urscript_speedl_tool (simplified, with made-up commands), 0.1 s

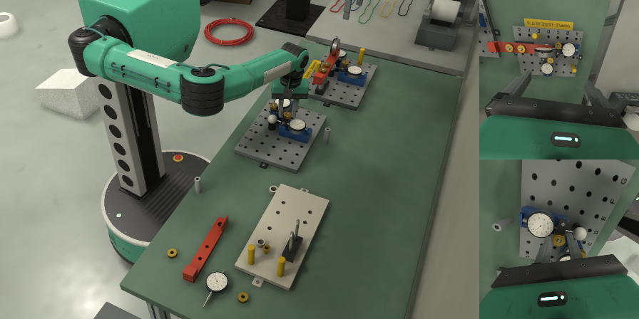R 152 939 1154, -1 100 0, -100 -1 1, 32. L 392 755 1499, 0 100 0, 53 0 85, 110. Base. Camera 1028, 0 71 71, 100 0 0

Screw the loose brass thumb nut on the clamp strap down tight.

right: speedl(in_tool([-0.002, -0.004, 0.007, 0.00, 0.01, -1.36]), a=5)
right: rq_move(182)
left: speedl(in_tool([0.000, 0.000, 0.000, 0.00, 0.00, 0.00]), a=5)
left: rq_move(0)
set_base([0.000, 0.000, 0.00])
